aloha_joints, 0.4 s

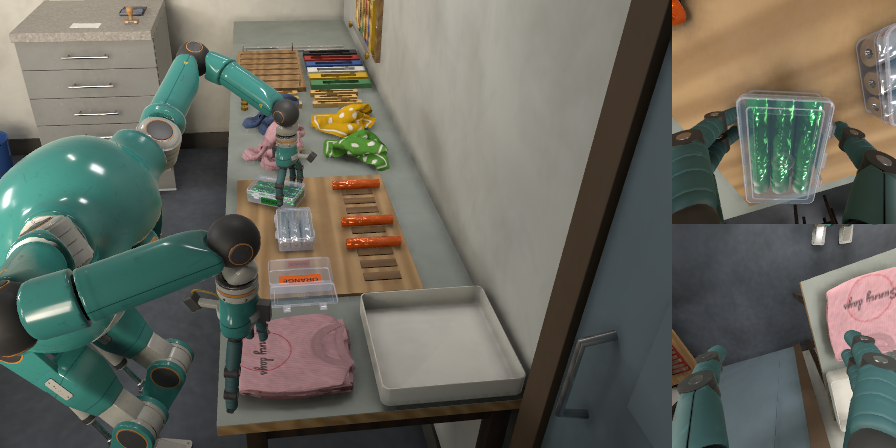R joints 152 98 -103 101 -69 99 122, 475 -380 221, 0 0 -100, 0 100 0, 126, tips 0 -75 146, 12 74 147, -12 74 147. L joints 97 122 -81 123 -77 68 -77, 370 450 43, 1 -2 -100, -19 -98 2, 99, tips 0 62 145, 12 -53 146, -12 -55 147. Torso joints 325. Base. Camera 695 -1035 933, -10 83 -55, 99 14 2
[1.701, 2.133, -1.417, 2.152, -1.352, 1.188, -1.352, 0.79, 0.000, 0.062, 0.145, 0.012, -0.053, 0.146, -0.012, -0.055, 0.147, 2.649, 1.718, -1.802, 1.764, -1.199, 1.730, 2.134, 1.00, 0.000, -0.075, 0.146, 0.012, 0.074, 0.147, -0.012, 0.074, 0.147, 0.325, 0.000, 0.000, 0.000]

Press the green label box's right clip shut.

[1.700, 2.133, -1.418, 2.152, -1.355, 1.188, -1.350, 0.65, 0.000, 0.047, 0.146, 0.012, -0.042, 0.146, -0.012, -0.044, 0.147, 2.649, 1.717, -1.802, 1.764, -1.199, 1.730, 2.134, 1.00, 0.000, -0.075, 0.146, 0.012, 0.074, 0.147, -0.012, 0.074, 0.147, 0.325, 0.000, 0.000, 0.000]
